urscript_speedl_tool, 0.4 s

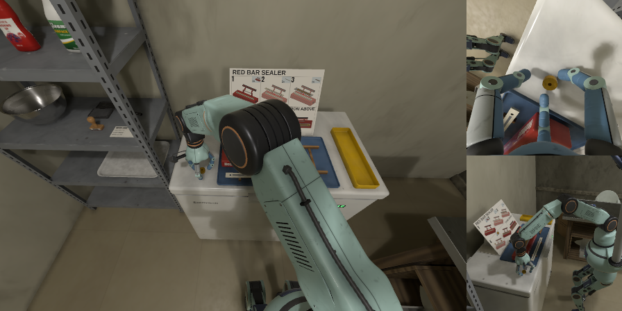R -133 637 420, 2 99 -12, -2 12 99, 51, tips 0 -34 147, 29 17 147, -29 17 147. Base. Head 0 52. Camera 665, 0 79 62, 100 0 0

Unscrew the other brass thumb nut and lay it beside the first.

speedl(in_tool([-0.007, -0.016, -0.142, -0.04, 0.03, 1.13]), a=5)
rq_move(162)
set_thumb([0.000, 0.000, 0.000])
set_index([0.000, 0.000, 0.000])
set_middle([0.000, 0.000, 0.000])
set_base([0.000, 0.000, 0.000])
set_head([0.00, 0.00])
